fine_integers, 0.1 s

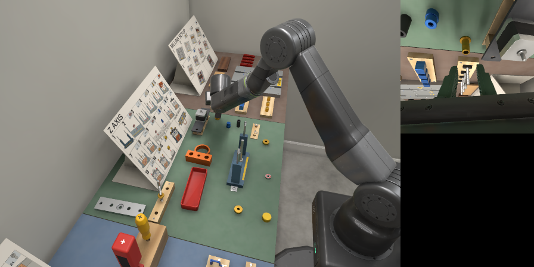R 582 -479 88, 15 -55 -82, 96 27 0, 30. Base. Camera 382 483 811, 21 -71 -67, -96 -27 -2
58160,-47898,8808,15808,20844,-4999,2971,0,0,0

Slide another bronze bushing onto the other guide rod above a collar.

58579,-49127,7670,14989,21250,-4770,2971,10,25,1
